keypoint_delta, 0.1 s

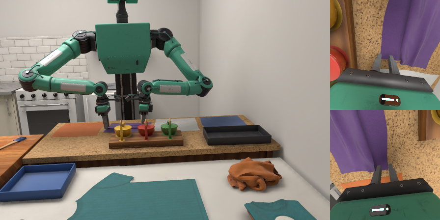R -336 464 1510, 8 100 -1, -2 0 -100, 22. L -131 464 1504, -9 100 -1, 2 1 100, 22. Base. Camera 503, -1 25 97, 100 3 0

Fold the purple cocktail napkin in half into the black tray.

R499501490501500499499499499 L500501487501500500499499500 B500500500
